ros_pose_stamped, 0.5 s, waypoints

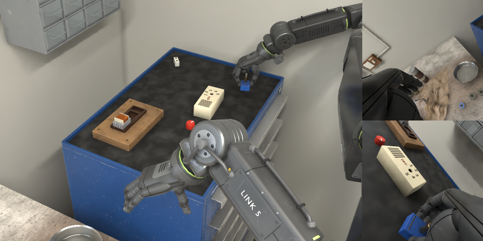R 366 -443 50, 0 0 -100, 100 9 0, 25, tips 13 20 104, 20 57 105, 5 58 105, -8 33 53, -18 33 48. L 466 324 245, 0 0 -100, -100 0 0, 81, tips 13 10 103, 18 -89 104, 3 -90 105, -11 -90 102, -24 -88 86. Base. Camera 327 853 848, 15 -78 -60, -98 -21 3
right_pose: {position: {x: 0.3663, y: -0.4430, z: 0.0497}, orientation: {x: -0.676, y: -0.737, z: 0.000, w: 0.000}}
right_gripper: {position: 0.0250}
right_thumb: {thumb_x: 0.0127, thumb_y: 0.0197, thumb_z: 0.1044}
right_index: {index_x: 0.0202, index_y: 0.0572, index_z: 0.1052}
right_middle: {middle_x: 0.0054, middle_y: 0.0575, middle_z: 0.1050}
right_ring: {ring_x: -0.0084, ring_y: 0.0334, ring_z: 0.0525}
right_little: {little_x: -0.0176, little_y: 0.0331, little_z: 0.0476}
left_pose: {position: {x: 0.4663, y: 0.3241, z: 0.2448}, orientation: {x: 0.707, y: -0.707, z: -0.001, w: 0.001}}
left_gripper: {position: 0.0806}
left_thumb: {thumb_x: 0.0126, thumb_y: 0.0104, thumb_z: 0.1033}
left_index: {index_x: 0.0177, index_y: -0.0891, index_z: 0.1042}
left_middle: {middle_x: 0.0034, middle_y: -0.0895, middle_z: 0.1052}
left_ring: {ring_x: -0.0105, ring_y: -0.0901, ring_z: 0.1021}
left_little: {little_x: -0.0237, little_y: -0.0879, little_z: 0.0857}
base: {forward: 0.0000, left: 0.0000, turn_left: 0.000}

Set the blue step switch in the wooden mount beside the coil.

right_pose: {position: {x: 0.4424, y: -0.3827, z: 0.0857}, orientation: {x: -0.706, y: -0.708, z: 0.000, w: -0.024}}
right_gripper: {position: 0.0103}
right_thumb: {thumb_x: 0.0146, thumb_y: 0.0375, thumb_z: 0.0996}
right_index: {index_x: 0.0191, index_y: 0.0473, index_z: 0.1025}
right_middle: {middle_x: 0.0045, middle_y: 0.0486, middle_z: 0.1020}
right_ring: {ring_x: -0.0083, ring_y: 0.0334, ring_z: 0.0495}
right_little: {little_x: -0.0173, little_y: 0.0331, little_z: 0.0444}
left_pose: {position: {x: 0.4664, y: 0.3247, z: 0.2445}, orientation: {x: 0.707, y: -0.707, z: 0.000, w: 0.001}}
base: {forward: 0.0003, left: 0.0003, turn_left: 0.001}
